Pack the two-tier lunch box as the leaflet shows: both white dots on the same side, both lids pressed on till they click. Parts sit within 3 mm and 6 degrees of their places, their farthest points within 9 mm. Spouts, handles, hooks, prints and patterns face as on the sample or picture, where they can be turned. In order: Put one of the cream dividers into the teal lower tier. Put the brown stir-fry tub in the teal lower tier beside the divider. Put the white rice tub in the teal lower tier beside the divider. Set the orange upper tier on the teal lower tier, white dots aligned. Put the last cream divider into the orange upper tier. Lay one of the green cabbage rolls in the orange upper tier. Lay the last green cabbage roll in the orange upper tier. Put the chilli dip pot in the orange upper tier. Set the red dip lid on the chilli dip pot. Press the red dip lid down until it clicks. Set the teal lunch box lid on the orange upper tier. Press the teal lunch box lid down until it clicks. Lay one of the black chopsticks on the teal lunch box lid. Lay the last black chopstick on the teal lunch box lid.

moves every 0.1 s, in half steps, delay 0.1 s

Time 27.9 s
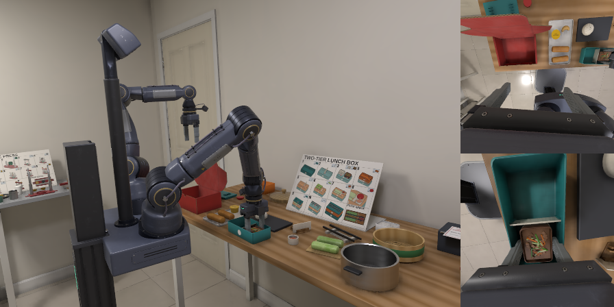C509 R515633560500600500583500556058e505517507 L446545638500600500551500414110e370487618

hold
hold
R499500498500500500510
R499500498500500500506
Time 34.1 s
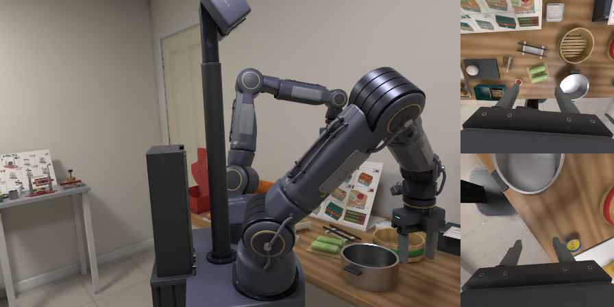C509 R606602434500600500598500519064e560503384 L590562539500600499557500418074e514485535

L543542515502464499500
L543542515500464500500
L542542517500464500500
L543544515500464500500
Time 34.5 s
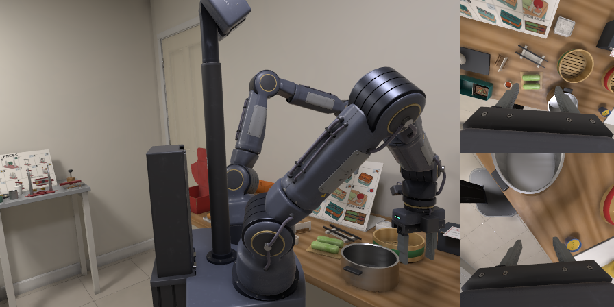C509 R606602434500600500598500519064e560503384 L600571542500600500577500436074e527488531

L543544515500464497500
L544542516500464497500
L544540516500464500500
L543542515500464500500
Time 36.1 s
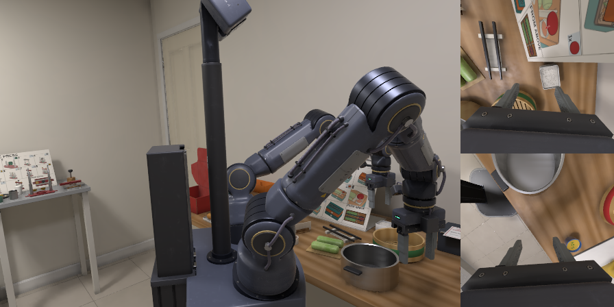C509 R606602434500600500598500519064e559503384 L640610556500600500591500541074e572524527

L533532512500472500500
L523524510500480497500
L515516506500486497500
L507506502500492500500
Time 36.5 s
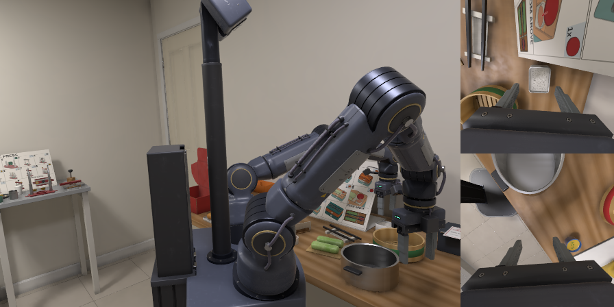C509 R606602434500600500598500519064e559503384 L648618558500600500581500559074e578537530

L500500500500498500500
hold
L497498500
L497502500500500500497
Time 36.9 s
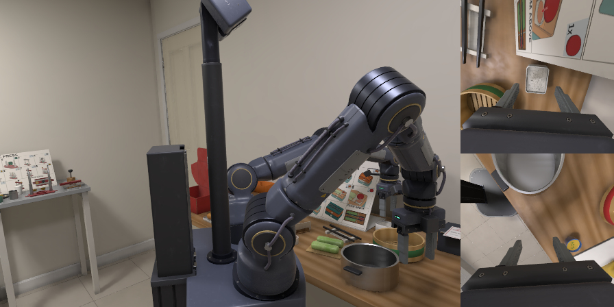C509 R606602434500600500598500519064e559503384 L649619559500600500579500561074e578540530

L497514500500500500496
L497530500
L497544500
L497550500500502500500
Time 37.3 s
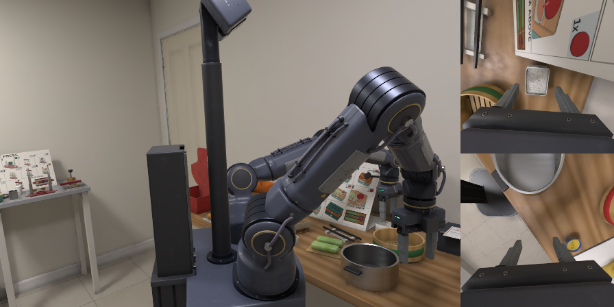C509 R606602434500600500598500519064e559503384 L649622559500600500579500561074e579542530

L496546498502502499497
L496536498
L497520500499500498497
L498510501
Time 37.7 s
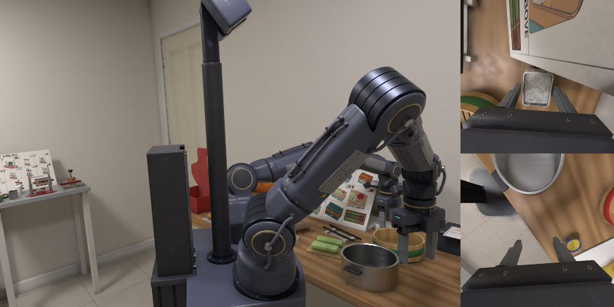C509 R606602434500600500598500519064e559503384 L649632559500600501579500561067e580546530

L498502501500500500497
hold
L497498500500500500497
hold
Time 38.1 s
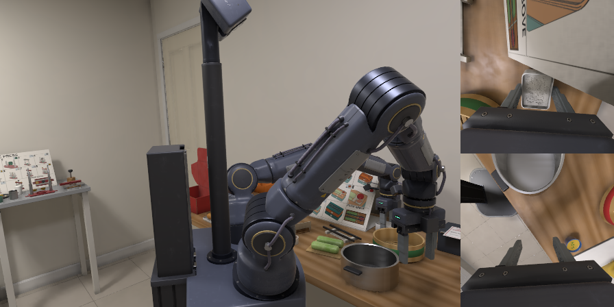C509 R606602434500600500598500519064e559503384 L649634559500600500579500561061e581547531

L497498500500500500497
hold
L497496500
L497484500500500500496
L497468500500500500508
L497446497
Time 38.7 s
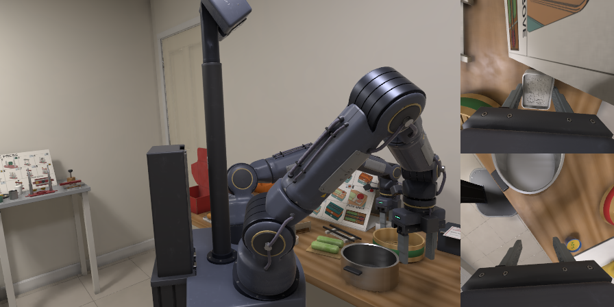C509 R606602434500600500598500519064e559503384 L649633559500600500579500561058e580547531

L497428490
L498420468
L499416447500502500500
L499416432
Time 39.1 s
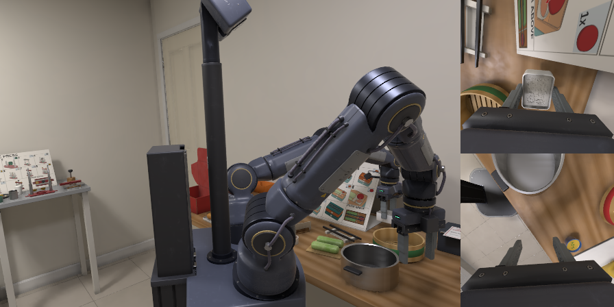C509 R606602434500600500598500519064e559503384 L649619556500600500579500561058e578538529

L500416426500502500500
L500416426500502500500e488464453
L498418430500502500500e489472458
L496416431500502500500
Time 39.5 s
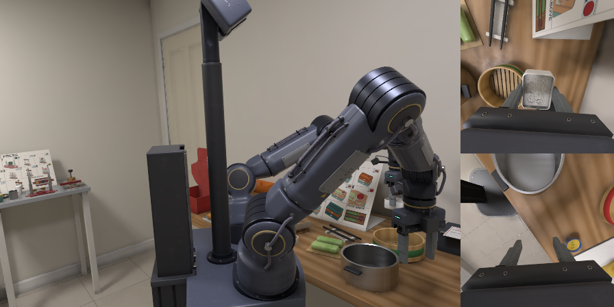C509 R606602434500600500598500519064e559502384 L649601540500600500580500560058e575527519

L490414436500502500500
L474410449
L456412471
L439416498
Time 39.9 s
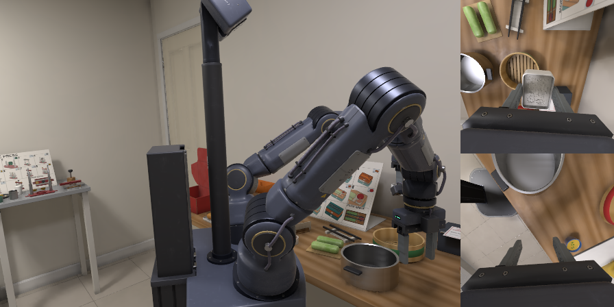C509 R606602434500600500598500519064e559503384 L647582527500600500581500558058e569518512

L424424520
L416438539
L414454549
L409468553501498502500
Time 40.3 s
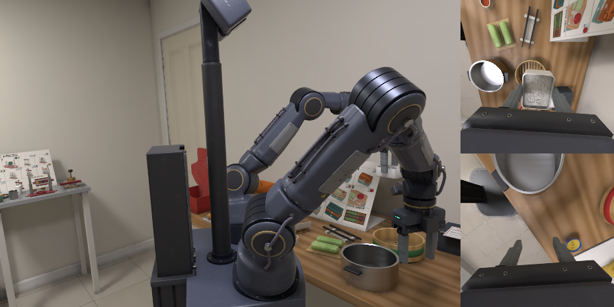C509 R605602434500600500598500519064e559503384 L632566530501600500581499558058e555502512

L406480550
L403496545
L401510543
L403526539
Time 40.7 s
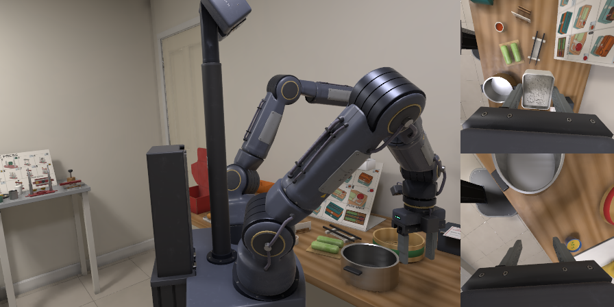C509 R606602434500600500598500519064e560503384 L611562541500600500581499559058e537490518

L405536535
L405542532
L404546531
L406548530
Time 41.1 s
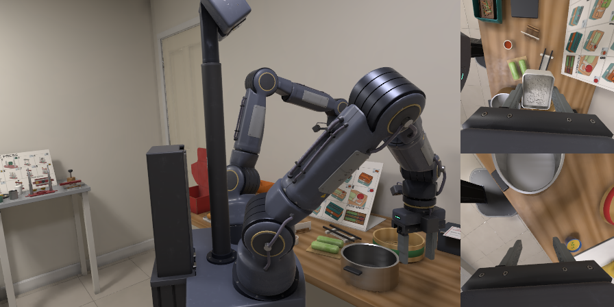C509 R606602434500600500598500519064e560503384 L591570549500600500581500559058e520485526

L409546530500502500500
L409546530
L405548532
L407546531
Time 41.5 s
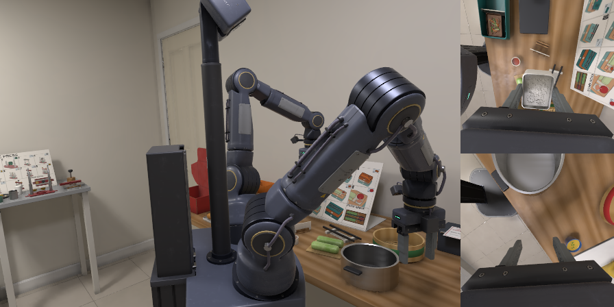C509 R606602434500600500598500519064e560503384 L573580555500600500581499558058e503485537

L407544528
L406546530500502500500
L406548530e419536540
L406548530e424534523
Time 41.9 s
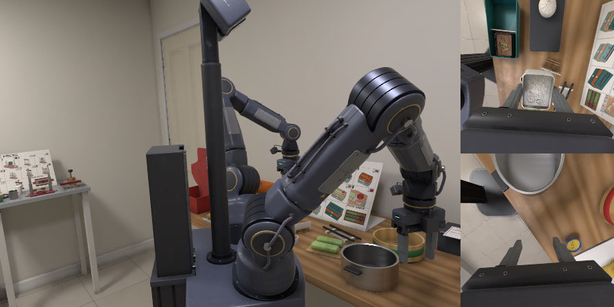C509 R606602434500600500598500519064e560503384 L550592562501600500582499558058e484492551

L409546530e431530509
L404548531e433528500
L406546530501502502500e438526493
L409546530e444526488
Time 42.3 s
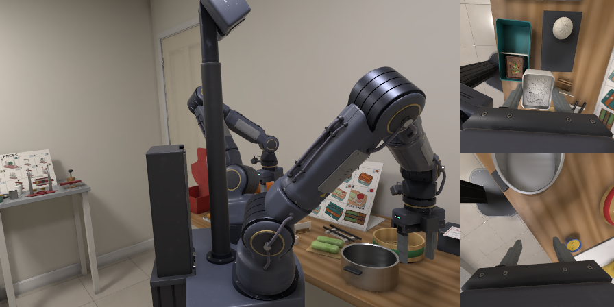C509 R606602434500600500598500519064e560503384 L530603569501600500582499557058e467499554

L409546530e447524486
L414542528e453522484
L422538524e460522486
L443528518
